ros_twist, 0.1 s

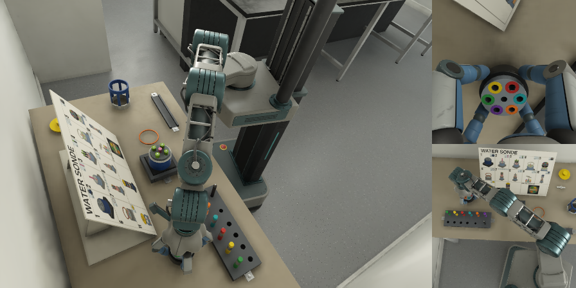R 412 555 41, 0 0 -100, -100 9 0, 69, tips 0 -43 156, 43 0 157, 0 45 157, -45 0 157. Camera 525 795 819, -32 -57 -76, -94 31 16

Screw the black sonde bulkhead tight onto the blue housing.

twist: {linear: {x: -0.008, y: -0.166, z: 0.155}, angular: {x: 0.02, y: -0.01, z: 0.18}}
gripper: {position: 0.054}
thumb: {thumb_x: 0.000, thumb_y: 0.000, thumb_z: 0.000}
index: {index_x: 0.000, index_y: 0.000, index_z: 0.000}
middle: {middle_x: 0.000, middle_y: 0.000, middle_z: 0.000}
ring: {ring_x: 0.000, ring_y: 0.000, ring_z: 0.000}
